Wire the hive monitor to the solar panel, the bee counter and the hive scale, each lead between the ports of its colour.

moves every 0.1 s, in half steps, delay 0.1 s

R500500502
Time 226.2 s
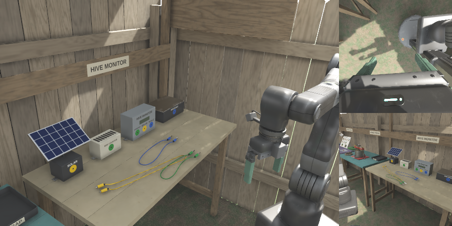C524 R571623414500600500587500550110e646554468

B504500500
B513501500
B525503500
B537505501
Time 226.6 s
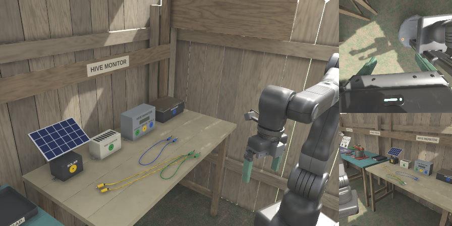C524 R570623417500600500587500550110e644554470

B547506501
B555506501
B560507501
B562507501
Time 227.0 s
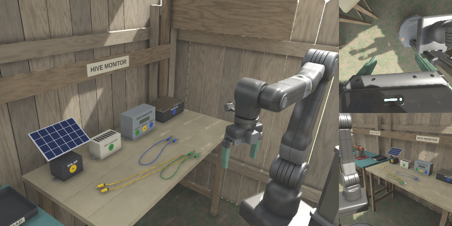C524 R554623437500600500587500550110e628554491

B562507500
B559506500
B554506501
B546505501
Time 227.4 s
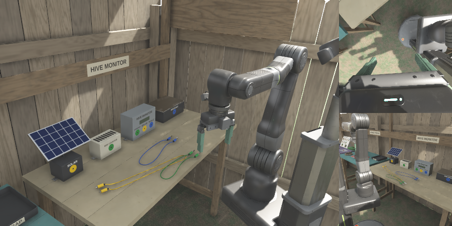C524 R540623456500600500587500550110e616554508

B536504501
R504498498 B525503500
B513502500
hold
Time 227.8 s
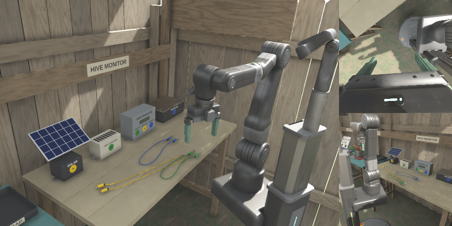C524 R531623468500600500586500550110e606554522

hold
hold
hold
R498502504500500500460
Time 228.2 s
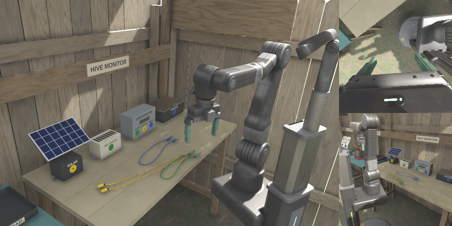C524 R532623468500600500586500550110e606554522

R487510509500500500460
R470520515500496500460
R445540524504486502500
R422558534506476505460
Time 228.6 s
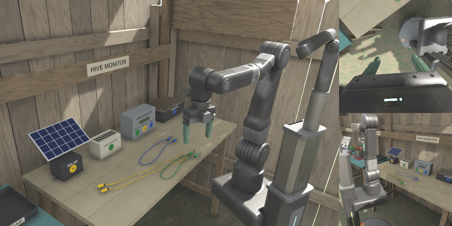C524 R525628471500600501584500554070e602554518

R409564540509462509464
R405566544511452511500
R403568543511448513500
R403568543510446515500
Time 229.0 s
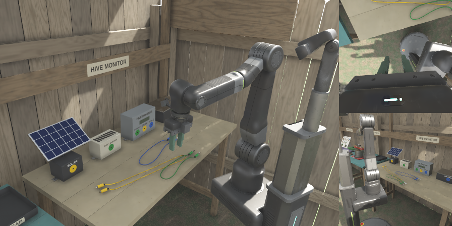C524 R504643479491599507562500579034e590554509

R403566541510446517500
R403566539508446517500
R403566537506444517500
R403564537504446519500
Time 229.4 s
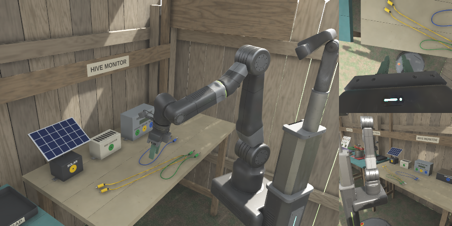C524 R485656486479598507530500595034e579556505

R403564537502446518500
R405564536500446518500
R408562534498448518500
R412560532498450518500
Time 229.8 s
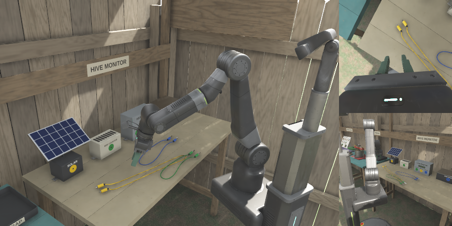C524 R464671494467594496489500599034e561561503

R414558531496452518500
R416556529494454515500
R418558529494456513500
R418560529495458511500
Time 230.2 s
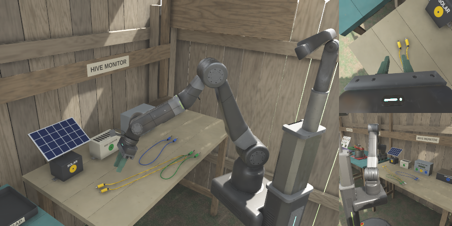C524 R443686501461589478451501587034e537574507

R424560528495470509500
R437554525497482506500
R458538517500492504500
R475522511500498502500
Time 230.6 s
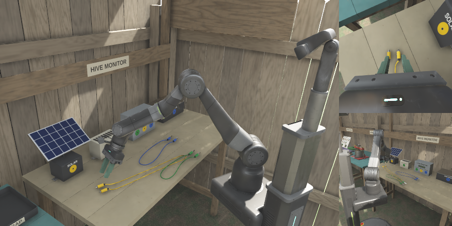C524 R429697506462587469438500579034e524584512

R489508505
hold
hold
hold
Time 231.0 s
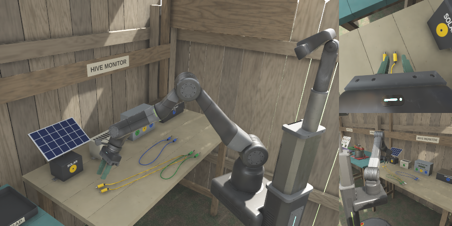C524 R427699507461587469438500578034e520588513

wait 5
R504498500
hold
R504498500
hold
hold
R500512496
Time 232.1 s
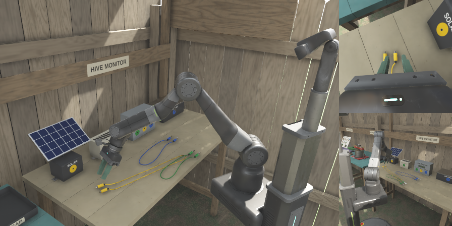C524 R427699507461587469438500579034e521587513

R497528492
R497544492500502500500
R498548496
R502540498
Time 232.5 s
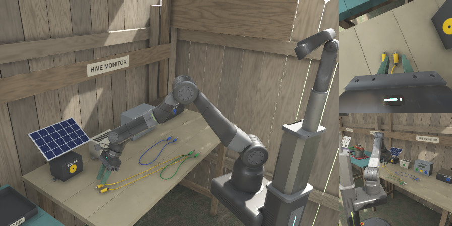C524 R426708505461587469439500579034e516592512

R502524500
R502510500
hold
hold
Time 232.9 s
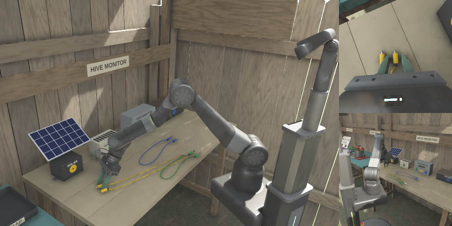C524 R426711505461587469439500579034e515594512

R502498500500500500466
hold
hold
hold
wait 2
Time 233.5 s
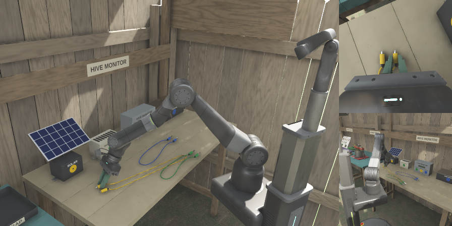C524 R426711505461587469439500579013e515594512

hold
hold
R500480500500502502500
R496462502500506502500
R490448503500524500500
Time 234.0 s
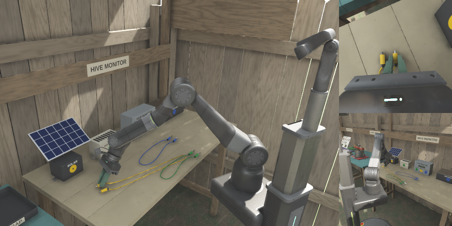C524 R425708506460586470440500580013e515593512

R483446506500542500500
R477448507500552500500
R471456509500554500500
R463466510500554500500
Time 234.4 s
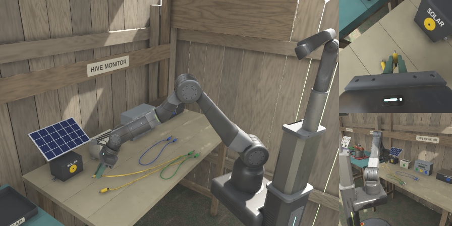C524 R421698507453587484468500595013e520588508

R458476511500556500500
R454488513500558500500
R452500519500560502500
R451512523500562502500
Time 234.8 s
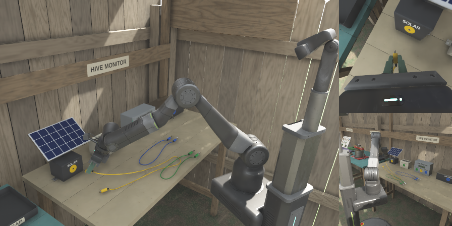C524 R411694510451587505510500600013e518591503

R455520527500562502500
R461526528500554500500
R467528524500540500500
R476522519500522502500
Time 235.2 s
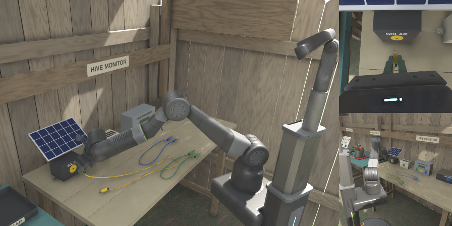C524 R401699515458587524550500587013e509604500

R484516514500508502500
hold
hold
hold
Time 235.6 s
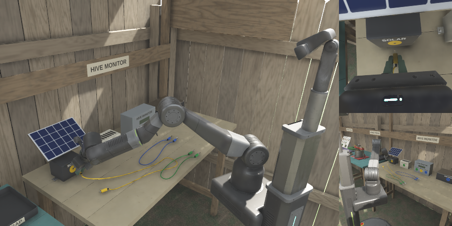C524 R398702518459587527556500583013e505610500

R502498500
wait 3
R495496506
R489496511
R484496514
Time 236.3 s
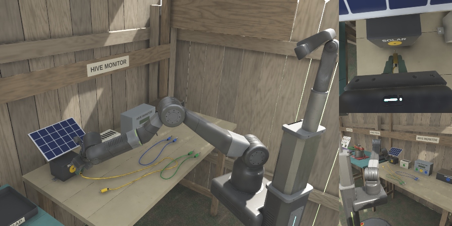C524 R397702519459587527556500583013e504612501

R482498514
R480498514
R480498514
R483498512
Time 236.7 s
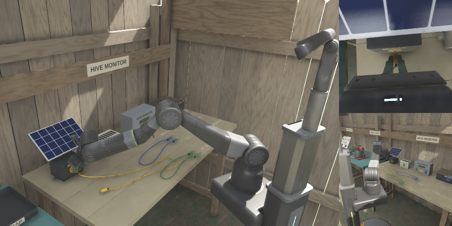C524 R393702521459587527556500583013e502615502

R483498512
hold
hold
R496498502
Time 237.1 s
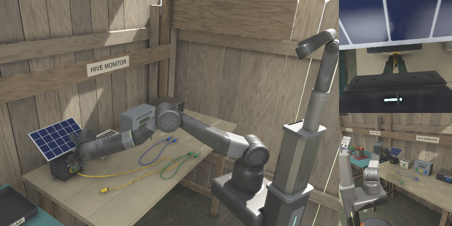C524 R392702522460588527556500583013e501618502

R504498496
R506498497
hold
hold
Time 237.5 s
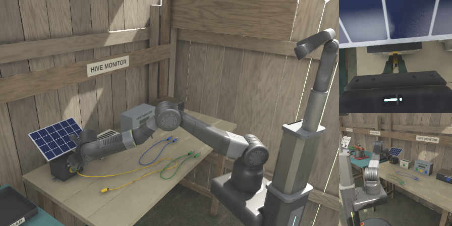C524 R392702522459587527556501583013e502616502

R504498498500500500521
hold
hold
hold
hold
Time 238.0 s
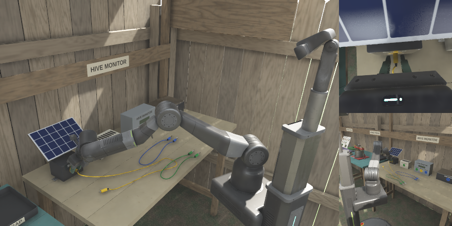C524 R392702522459587527556500583034e502616502

hold
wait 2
R509484495
R517466490500496500500
R529446479500480500500
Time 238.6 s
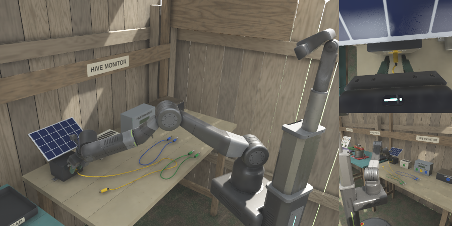C524 R393701521459587527556500583034e502615502

R540436470500462500500
R548442465500448500500
R555458462500440500500
R559480460500438500500
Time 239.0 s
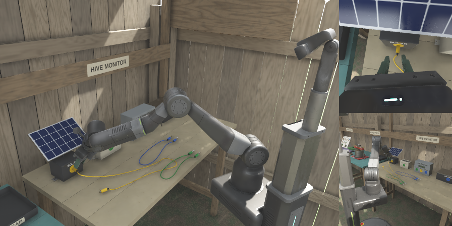C524 R400689516453587516532500595034e512599503

R563498461500438500500
R562514465500440500500
R560522466500442500500
R558528468500442500500
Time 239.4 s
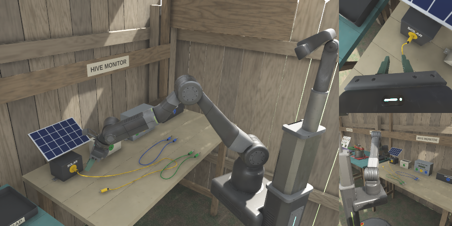C524 R414688507450587493486500599034e521588505

R558530468500442500500
R556532470500448500500
R551534476500460500500
R538528482500476498500
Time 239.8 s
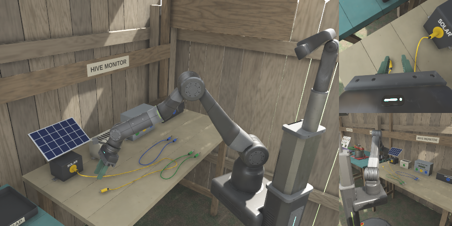C524 R427696500458586472444500583034e523585508

R525518489
R515510494
R506502499
hold
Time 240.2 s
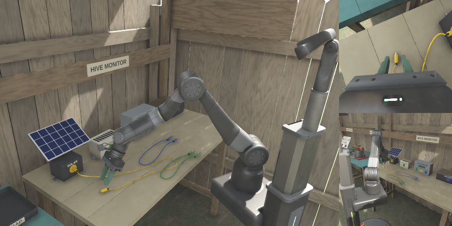C524 R432700497461587469438500579034e523585508

hold
hold
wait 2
R502512500
R502528500
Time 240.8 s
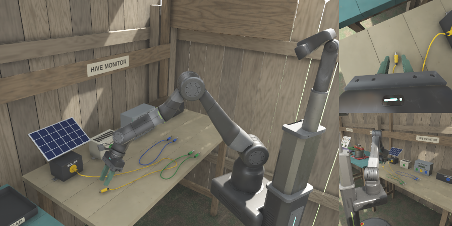C524 R432701497461587469439500579034e523586508

R502540500
R500544502500502502500
R502536502
R502520500
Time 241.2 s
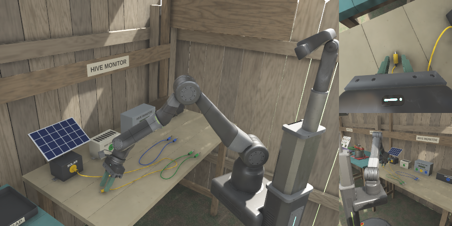C524 R431709498460587469439500579034e519589507

R502508500
R502502500
hold
R502498500500500500466
hold
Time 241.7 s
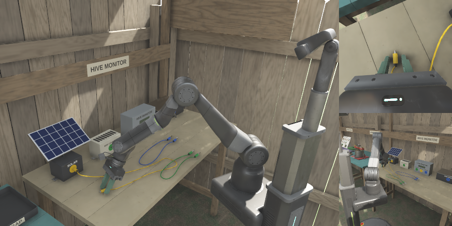C524 R431711498460586469439500579034e518591507

hold
hold
hold
hold
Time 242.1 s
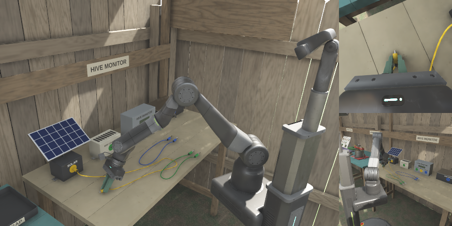C524 R431711498460586469439500579012e518591507

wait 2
R504480502
R507458509
R515432530500502500500
R524416553500504500500
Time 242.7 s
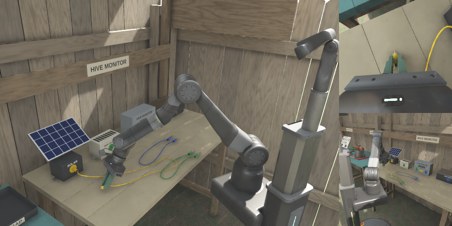C524 R433703501460586470440500580012e522586509

R535428580500514500500
R545454604500524500500
R549478616500532500500
R551492620500536498500
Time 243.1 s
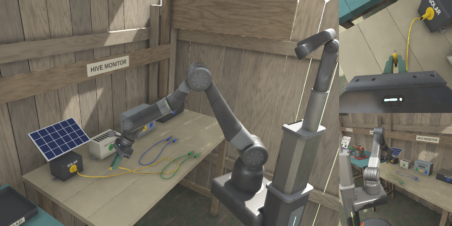C524 R440692519456586475451500587012e531578516

R551498620502538498500
R551496620502538500500
R551496620500538500500
R553496623500538500500
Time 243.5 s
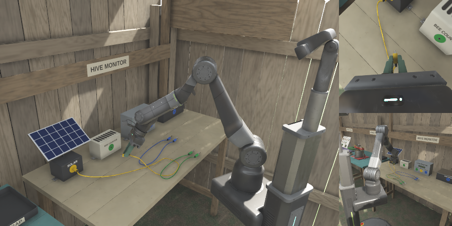C524 R451691545451586488477500597012e538573525

R553498623502538500500
R553496621502538500500
R553496621500538500500
R553496621500540500500
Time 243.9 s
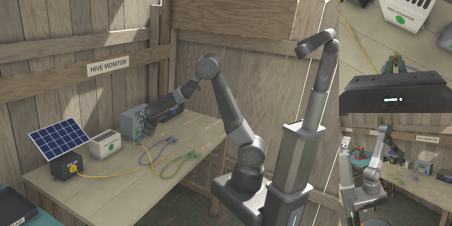C524 R464691576450586504510501600012e544571537

R555496621502540498500
R555496621502538498500
R553496621502538500500
R551500622502538500500
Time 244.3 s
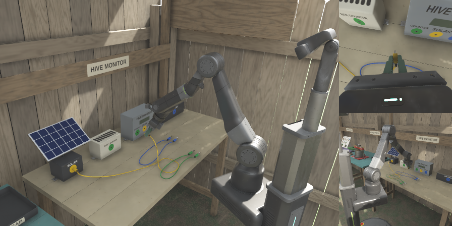C524 R475690603454587519538500592012e547572546

R537514621500532500500
R517530615500524500500
R492542590502514500500
R475546560502506500500
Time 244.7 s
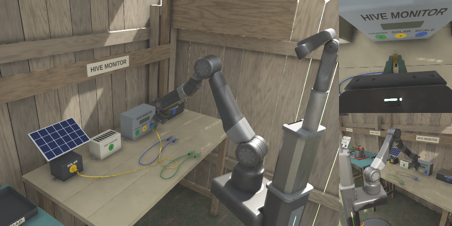C524 R479695625458587526554501584012e546577556

R474536533
R482522516
R493508505
hold
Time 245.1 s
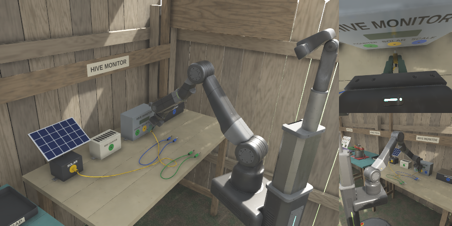C524 R475702632458587528555500583012e539586563

hold
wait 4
R494496503
R485496510500502500500
R478498516
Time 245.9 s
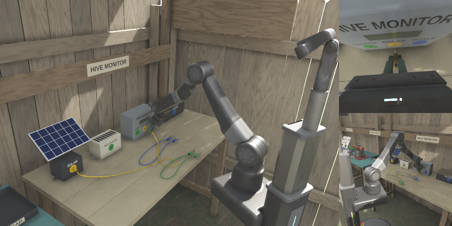C524 R474702633458587528555500583012e539586563

R474498517
R478498516
R478498514
R480498514
